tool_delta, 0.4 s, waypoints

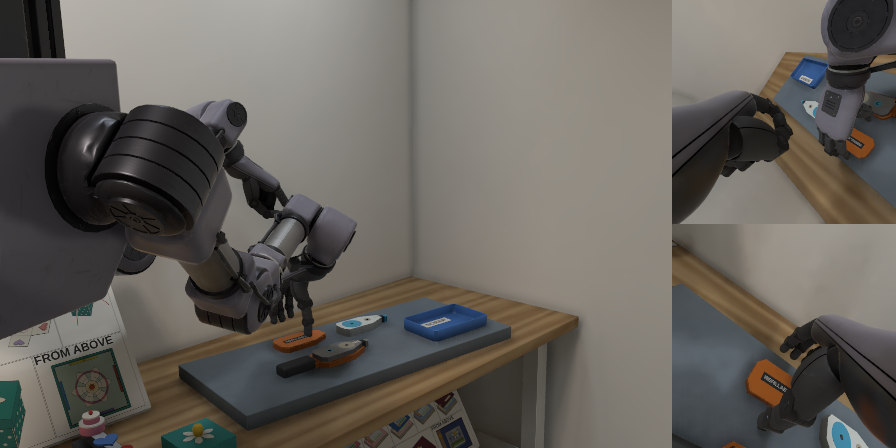R -97 466 1304, -3 100 0, -64 -2 77, 81, tips 15 -1 124, 25 95 126, 5 95 125, -15 94 122, -38 93 108. L -159 282 1362, -9 99 10, -94 -5 -35, 0, tips 33 -78 94, 26 -110 121, 5 -40 64, -11 -38 59, -27 -36 54. Base. Camera 543, -1 21 98, 100 3 0

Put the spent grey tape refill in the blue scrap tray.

R486405486502507500501t500499500i500501500m500501500r500502500l499501500 L501500500t500500501i500500500m500500500r500500500l500500500 B500500500
